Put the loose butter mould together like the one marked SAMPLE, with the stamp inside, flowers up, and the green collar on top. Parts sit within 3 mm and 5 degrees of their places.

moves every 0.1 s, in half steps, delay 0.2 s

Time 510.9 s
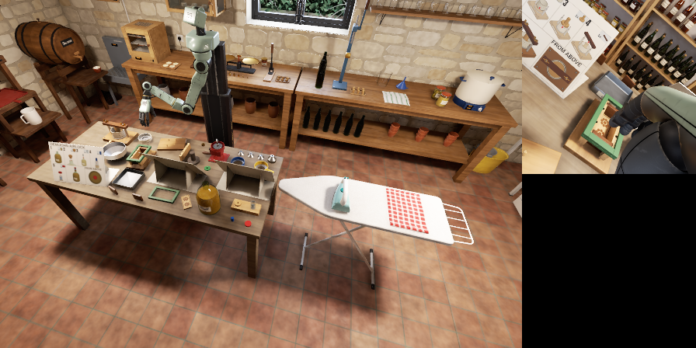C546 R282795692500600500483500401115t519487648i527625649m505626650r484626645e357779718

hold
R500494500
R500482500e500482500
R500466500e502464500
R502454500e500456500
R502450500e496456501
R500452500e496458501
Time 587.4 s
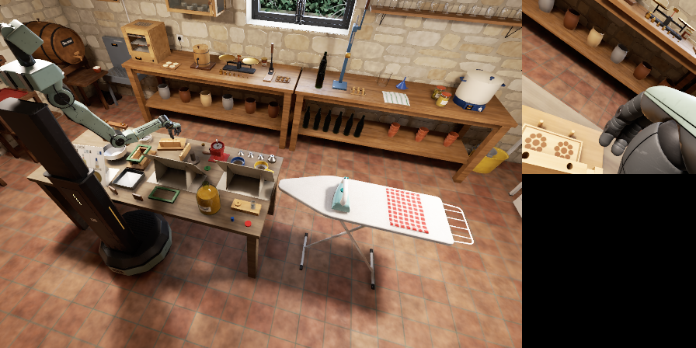C546 R330821676494600501535502593041t519526648i531586650m508586649r486549578e265762587

R527502481498554498500
R527500481499554496500
R525500480497554496500
R525500478498554498500
R527502477498554498500
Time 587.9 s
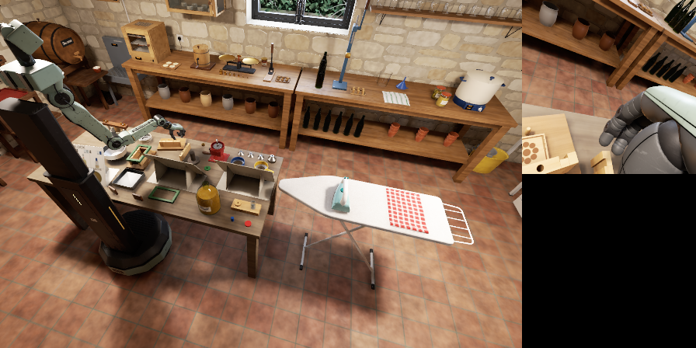C546 R337821670496600502577502563041t519526648i531586650m508587649r486549579e260764584

R525504478498554498500
R525502478496554499500
R523504478496554499500
R521508478495556497500
R520512476495554497500
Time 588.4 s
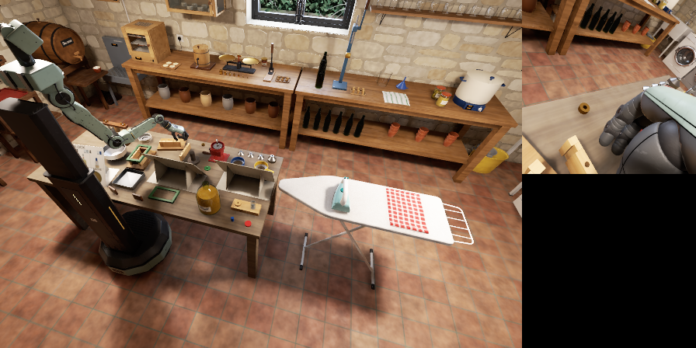C546 R344821664497600502599502516041t519526648i531586650m508587649r486549579e261763588

R517524479495546497500
R514536486498536498500
R507544491498520498500
R502542498
R498536500
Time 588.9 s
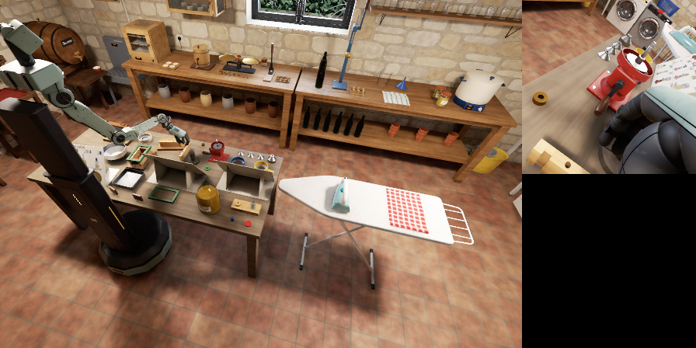C546 R349829659500600500598500478041t519526648i531586650m508587649r486549579e264760595

R500522500500500500500
R500510500
R500504500
hold
hold
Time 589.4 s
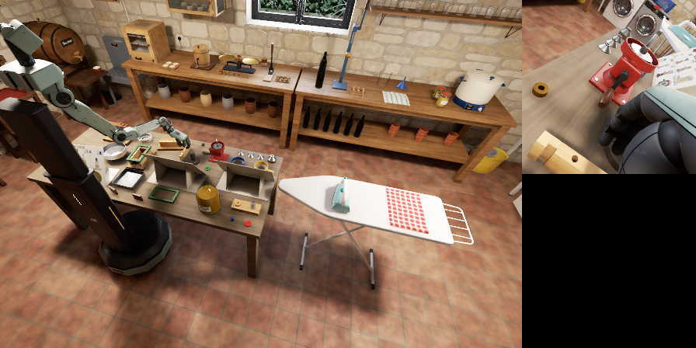C546 R349835659500600500598500478041t519526648i531586650m508587649r486549579e265759596

R500512498t500501500i500499500m500499500
R500526498t500504500i500495500m500496500
R500534500
R500536502t500504500i500495500m500496500
R500532500t500503500i500495500m500496500
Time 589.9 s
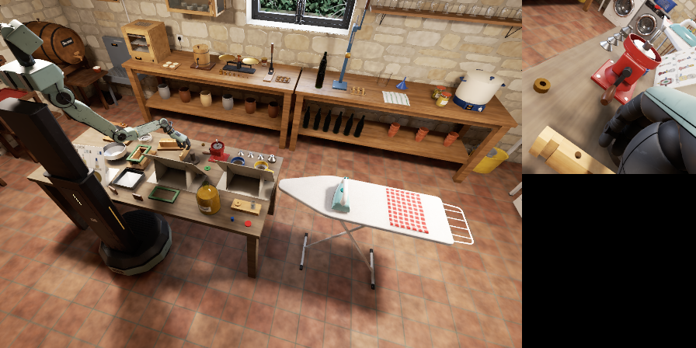C546 R349840659500600500598500478035t520529648i531582650m508584649r486549579e266758597

R500524500t500503500i500495500m500496500
R500516500t500503500i500495500m500496500
R498510500t500503500i500495500m500496500
Rt500503500i500495500m500496500
R500500498t500503500i500495500m500496500
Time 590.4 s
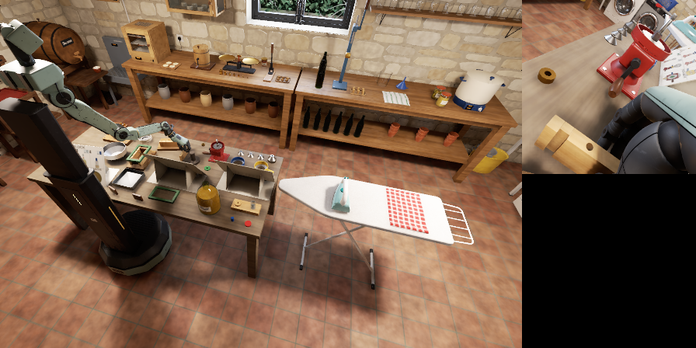C546 R349846659500600500598500478024t520533648i531575650m508577649r486549579e268757599

Rt500503500i500495500m500496500
Rt500504500i500494500m500496500
Rt499499500i500500499m500496500
Ri499500499m500496500
Rm500495500
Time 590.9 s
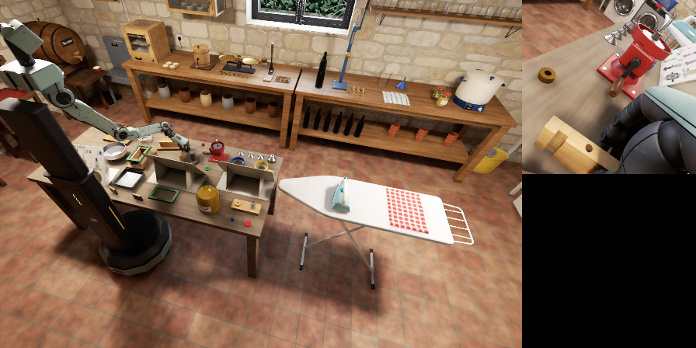C546 R349846659500600500598500478016t520536649i532570651m508571650r486549579e268757599

Rt500507499i499496500m500499500
R500492500t502516496i499492498m500497497r500500497
R500484500t502524493i498489496m499493495r500500496
R500472502t502523493i498488496m499490495
R500462500i498488496r500500497
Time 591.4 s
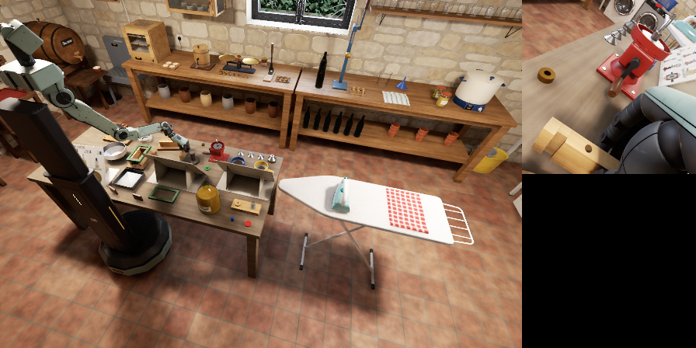C546 R349844659500600500598500478013t519538648i531569650m508570649r486549577e267758598

R500460500t503521493r500500497
R500468500r500500497
R500482500r500501497
Rr500501497
hold
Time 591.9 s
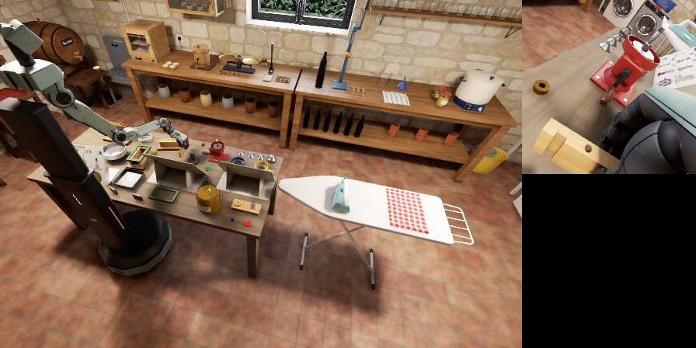C546 R349836659500600500598500478012t519538648i531569650m508570649r486549572e265759596

Rr500501497
R500496500
R499478504500496500500
R498458511502492498500i498487495r500501499
R496446523504482497500
